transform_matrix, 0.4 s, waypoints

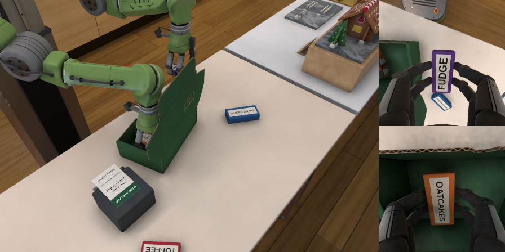R 516 -16 848, -1 -1 -100, -9 100 -1, 47, tips 18 -34 146, 18 29 146, -18 30 146, -18 -32 146. L 467 227 955, 0 0 -100, -10 100 0, 38, tips 18 28 146, 18 -25 146, -18 -26 146, -18 27 146. Base. Camera 920 -456 1570, -35 57 -74, 85 52 -1
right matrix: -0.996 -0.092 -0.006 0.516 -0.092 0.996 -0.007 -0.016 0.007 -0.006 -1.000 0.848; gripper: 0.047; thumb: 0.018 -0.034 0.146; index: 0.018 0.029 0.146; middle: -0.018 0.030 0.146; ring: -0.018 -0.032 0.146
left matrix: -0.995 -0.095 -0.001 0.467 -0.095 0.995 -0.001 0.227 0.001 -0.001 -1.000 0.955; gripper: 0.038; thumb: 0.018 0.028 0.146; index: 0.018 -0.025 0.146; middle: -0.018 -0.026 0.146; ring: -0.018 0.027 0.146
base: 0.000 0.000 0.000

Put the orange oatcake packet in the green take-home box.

right matrix: -0.996 -0.093 -0.003 0.516 -0.093 0.996 -0.005 -0.016 0.003 -0.005 -1.000 0.840; gripper: 0.032; thumb: 0.018 -0.027 0.145; index: 0.018 0.017 0.143; middle: -0.018 0.015 0.143; ring: -0.018 -0.014 0.141
left matrix: -0.995 -0.095 -0.001 0.468 -0.095 0.995 -0.001 0.227 0.001 -0.001 -1.000 0.955; gripper: 0.023; thumb: 0.018 0.021 0.144; index: 0.018 -0.013 0.143; middle: -0.018 -0.011 0.142; ring: -0.018 0.011 0.141
